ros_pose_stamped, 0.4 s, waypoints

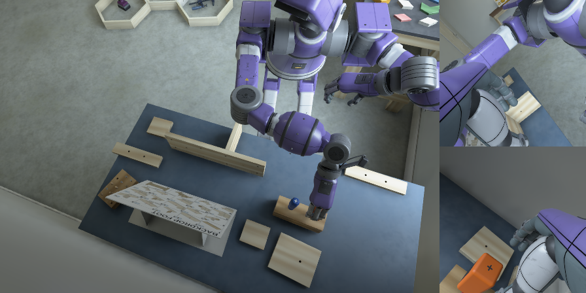R 613 65 266, 1 0 -100, 98 -19 1, 70, tips 15 5 125, 21 89 125, 4 89 125, -12 90 122. L 334 91 451, -2 -10 -99, 35 93 -10, 44, tips 15 -17 125, 21 -76 126, 4 -76 125, -13 -77 122. Base. Camera 850 -156 1194, -40 -12 -91, -12 99 -8
right_pose: {position: {x: 0.6125, y: 0.0649, z: 0.2663}, orientation: {x: 0.772, y: 0.636, z: 0.005, w: 0.002}}
right_gripper: {position: 0.0698}
right_thumb: {thumb_x: 0.0154, thumb_y: 0.0045, thumb_z: 0.1245}
right_index: {index_x: 0.0213, index_y: 0.0892, index_z: 0.1253}
right_middle: {middle_x: 0.0042, middle_y: 0.0893, middle_z: 0.1250}
right_ring: {ring_x: -0.0123, ring_y: 0.0899, ring_z: 0.1215}
left_pose: {position: {x: 0.3341, y: 0.0914, z: 0.4514}, orientation: {x: -0.180, y: -0.982, z: 0.051, w: 0.002}}
left_gripper: {position: 0.0442}
left_thumb: {thumb_x: 0.0146, thumb_y: -0.0171, thumb_z: 0.1248}
left_index: {index_x: 0.0208, index_y: -0.0761, index_z: 0.1255}
left_middle: {middle_x: 0.0040, middle_y: -0.0765, middle_z: 0.1255}
left_ring: {ring_x: -0.0126, ring_y: -0.0770, ring_z: 0.1219}
base: {forward: 0.0000, left: 0.0000, turn_left: 0.000}

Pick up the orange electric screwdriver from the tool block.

right_pose: {position: {x: 0.6187, y: 0.0862, z: 0.2635}, orientation: {x: 0.798, y: 0.602, z: 0.007, w: 0.004}}
right_gripper: {position: 0.0696}
right_thumb: {thumb_x: 0.0154, thumb_y: 0.0046, thumb_z: 0.1245}
right_index: {index_x: 0.0213, index_y: 0.0894, index_z: 0.1253}
right_middle: {middle_x: 0.0043, middle_y: 0.0895, middle_z: 0.1251}
right_ring: {ring_x: -0.0123, ring_y: 0.0901, ring_z: 0.1215}
left_pose: {position: {x: 0.3340, y: 0.0913, z: 0.4515}, orientation: {x: -0.179, y: -0.982, z: 0.053, w: 0.002}}
left_gripper: {position: 0.0436}
left_thumb: {thumb_x: 0.0145, thumb_y: -0.0172, thumb_z: 0.1248}
left_index: {index_x: 0.0208, index_y: -0.0764, index_z: 0.1259}
left_middle: {middle_x: 0.0040, middle_y: -0.0762, middle_z: 0.1254}
left_ring: {ring_x: -0.0126, ring_y: -0.0771, ring_z: 0.1219}
base: {forward: 0.0000, left: -0.0002, turn_left: 0.000}
